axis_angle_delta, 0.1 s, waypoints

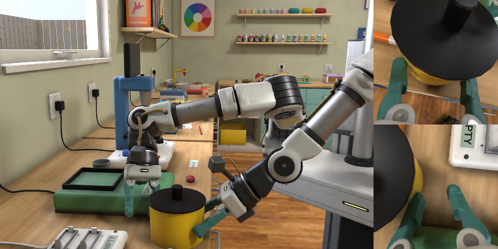R 593 -159 42, 34 43 -84, 89 -44 13, 30. L 522 -56 38, 57 -56 -61, -70 -72 0, 72. Camera 949 403 365, -63 -75 -21, -76 65 1

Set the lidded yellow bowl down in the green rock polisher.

right position: -0.2 0.5 0.1; rotation: 0.70 0.43 0.57 0.8; gripper: 3.3
left position: 0.4 -0.5 0.2; rotation: -0.83 -0.56 0.01 0.5
